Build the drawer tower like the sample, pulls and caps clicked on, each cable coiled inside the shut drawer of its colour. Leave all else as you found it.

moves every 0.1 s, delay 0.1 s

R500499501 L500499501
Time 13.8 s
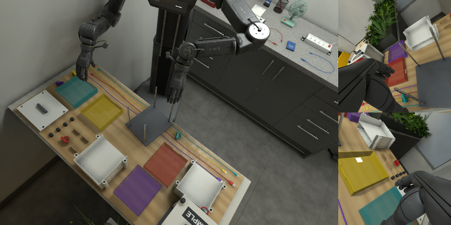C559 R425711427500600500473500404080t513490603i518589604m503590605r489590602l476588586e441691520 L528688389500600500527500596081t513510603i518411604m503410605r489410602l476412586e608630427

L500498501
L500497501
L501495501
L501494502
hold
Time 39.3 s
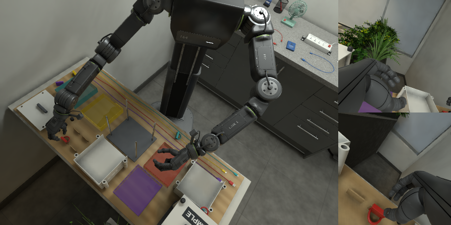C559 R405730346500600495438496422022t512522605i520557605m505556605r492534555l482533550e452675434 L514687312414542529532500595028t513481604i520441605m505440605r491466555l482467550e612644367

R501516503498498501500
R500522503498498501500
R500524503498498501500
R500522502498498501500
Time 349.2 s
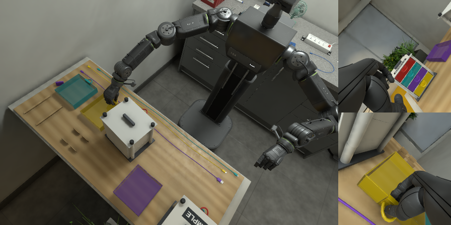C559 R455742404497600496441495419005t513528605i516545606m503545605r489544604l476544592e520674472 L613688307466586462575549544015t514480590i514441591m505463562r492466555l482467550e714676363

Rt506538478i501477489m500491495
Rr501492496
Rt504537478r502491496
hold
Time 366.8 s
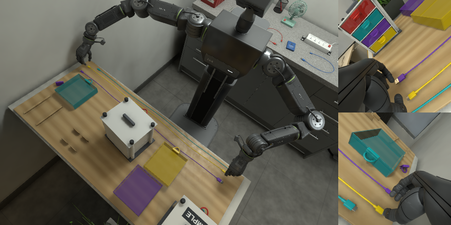C559 R408736469500600500439500421023t513521604i517558606m503557605r489558602l477560592e485662507 L604736315500600500561500579015t514480590i514441591m505463562r492466555l482467550e689685361

Rt500475501i496525500m501481473r502476477l504481490
Rt500473498i495524497m502485466r502479464l505474474
Rt500481497m501493474r502488463l504480466
Rm501499485r501498477l501492470
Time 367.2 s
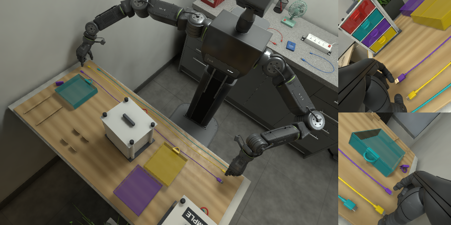C559 R408736469500600500439500421048t513499606i514582606m504538578r491535579l481540580e485662507 L604736315500600500561500579015t514480590i514441591m505463562r492466555l482467550e689685361

Ri500503499m500500493l500499486
Rr500501497
Rt500503501i500496501l500501497
R501501501t500508501i500491499r500500499 L501502500
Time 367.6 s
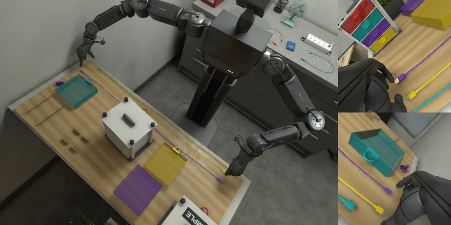C559 R408736469500600500439500421060t512490603i513589604m505537563r492534556l482532553e485662507 L604736315500600500561500579015t514480590i514441591m505463562r492466555l482467550e689685361

R501504501t500511497i500489496 L500505500
R501506501t500512491i500488488 L499507500
R501505501t500511487i500489488 L499507501
R501503501t500509489i500490491
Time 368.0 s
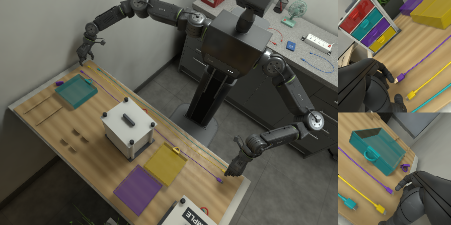C559 R408738470500600500439500421041t512502601i513575600m505536563r492534556l482533550e485662506 L604738315500600500561500579015t514480590i514441591m505463562r492466555l482467550e688686361

Rt501511494i501490497
Rt501511497 L501500500
Rt501508499i501495500
Rt500502500i500497500
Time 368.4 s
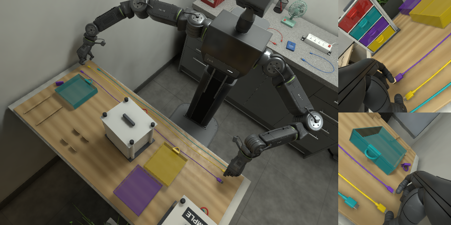C559 R408739470500600500439500421021t513515591i514562592m505536563r492534555l482533550e485663505 L604739316500600500561500579015t514480590i514441591m505463562r492466555l482467550e688686361

Ri500498500
Rt500499500
Rt500501500
R501501500t501506498i501493498m500500499r500500499 L502501501t500498500i500502500
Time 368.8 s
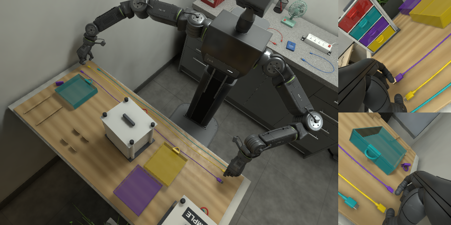C559 R408739470500600500439500421017t514518591i514559592m505536562r492534555l482533550e485663505 L603739315500600500561500579015t514480590i514441591m505463562r492466555l482467550e688686361

R501503500t501504500i500498500m501500500r499500500 L502504501t500493498i500506498m500500498r500500499l500500499
R501508501t501508498i501493497m500500499r500500499 L501509502t500497499i500502499m500501500r499500500l501500500
R500512502t500500501i500502501m500500501r500500501 L501514502t501493498i501506498m500500498r500500498l500500499
R500515503t500502499i500497499m500500499r500500499 L501516503t500502501i500498501m500500501r500500501l500500501
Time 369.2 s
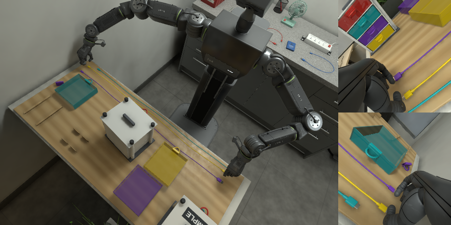C559 R408741470500600500439500421008t514524590i515554590m505536562r492534555l482533550e484664504 L604741316500600500561500579008t514475589i515445590m505464561r491466555l482467549e688687362

R500515502501501500500t500498501i500503502m500500501r500500501 L501516503
R500512502i500502501 L501512502r500500501
R501507501 L501507502
L501503501
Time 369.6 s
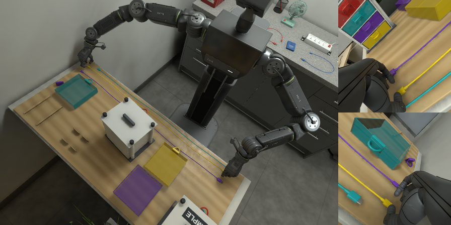C559 R407746470500600500438500421010t514523590i515556592m505536563r492534556l482533550e484666501 L604746316500600500561500579011t514477590i515443591m505464562r492466556l482467550e687689362

hold
hold
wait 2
Re501505502
hold
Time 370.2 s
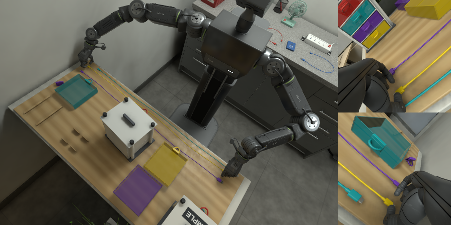C559 R407746470500600500438500422011t514523590i515556592m505536563r492534556l482533550e484667501 L603747317500600500561500579012t514477590i515443591m505464562r492466556l482467550e687690362

R501499501e503508504
Re503508504
hold
Re503509504
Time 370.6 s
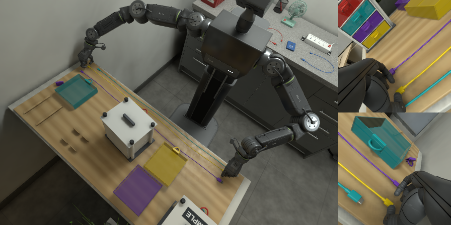C559 R407747470500600501438501422011t514523590i515556592m505536563r492534556l482533550e484669502 L603746317500600500561500579012t514477590i515443591m505464562r492466556l482467550e687690362

hold
R501499501e503509503
Re503509503
hold
